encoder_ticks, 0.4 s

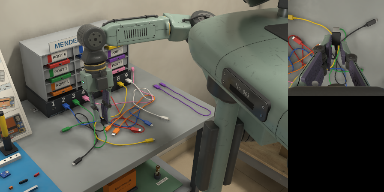R joints 15 108 -81 111 120 -92 -92, 504 299 110, -18 -4 -98, -17 99 -1, 16. Torso joints 618. Base. Camera -392 490 737, 80 -29 -52, -33 -94 2
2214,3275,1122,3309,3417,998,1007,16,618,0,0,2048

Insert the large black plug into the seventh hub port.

2205,3291,1137,3186,3414,1004,1339,0,618,0,0,2048
